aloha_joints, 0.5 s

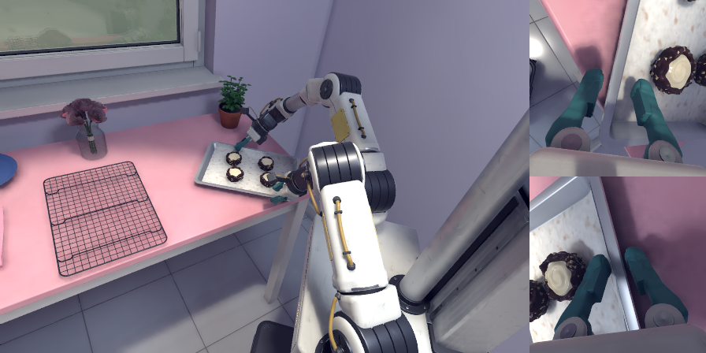R joints 65 55 13 82 -137 -45 -86, 448 -529 27, 59 26 -76, 4 -96 -29, 15. L joints -58 50 24 90 -76 43 -41, 270 -316 39, 50 -24 -83, 8 -94 32, 28. Torso joints 559. Camera 243 443 744, 7 -76 -65, -97 -21 14
[-1.009, 0.876, 0.422, 1.570, -1.318, 0.743, -0.712, 0.39, 1.126, 0.967, 0.225, 1.424, -2.392, -0.792, -1.499, 0.21, 0.559]

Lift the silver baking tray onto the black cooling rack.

[-1.024, 0.928, 0.404, 1.528, -1.339, 0.730, -0.699, 0.39, 1.124, 0.982, 0.223, 1.402, -2.408, -0.821, -1.521, 0.33, 0.559]
